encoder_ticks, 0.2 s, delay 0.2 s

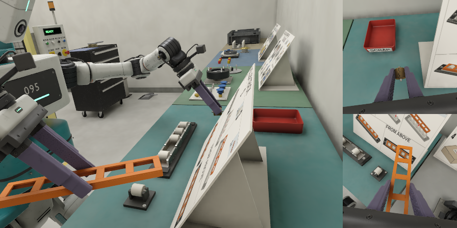R joints 73 60 -41 133 -95 95 38, 428 -199 157, 50 25 -83, 47 -88 1, 49. L joints 77 54 -61 103 -121 86 48, 601 297 97, 57 4 -82, 8 -100 1, 26. Torso joints 273. Base. Camera 695 -479 402, -30 88 -37, 95 28 -10
2880,2736,1583,3560,963,3133,2482,49,2919,2657,1353,3222,674,3027,2596,26,273,0,0,2048

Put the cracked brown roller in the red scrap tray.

2881,2736,1584,3560,963,3133,2482,39,2938,2575,1348,2960,639,2928,2462,0,273,0,0,2048
